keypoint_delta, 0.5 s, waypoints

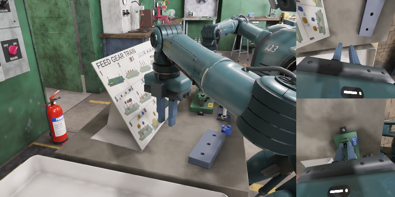R 260 335 1004, 0 100 0, 95 0 -33, 12. L 43 287 535, 1 100 0, 78 -1 -63, 22. Base. Camera 1274, -1 39 92, 100 2 0

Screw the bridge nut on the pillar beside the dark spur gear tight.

R500500500462500514537500485 L501500500498500500498500500 B500500500
